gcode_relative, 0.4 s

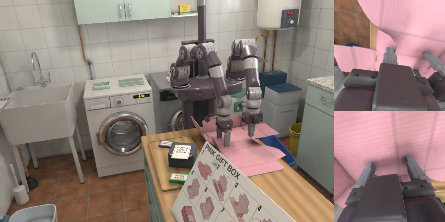R 451 -71 15, 0 0 -100, 100 1 0, 83. L 503 63 56, 0 1 -100, 1 -100 -1, 0. Base. Camera 1630 -613 746, -90 19 -39, 23 97 -6

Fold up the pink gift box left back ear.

T1 G91 G1 X0.2 Y-0.4 Z-0.2 A0.0 B0.0 C0.0 S83.6
T2 G91 G1 X0.4 Y16.7 Z9.5 A0.0 B0.0 C0.0 S0.5
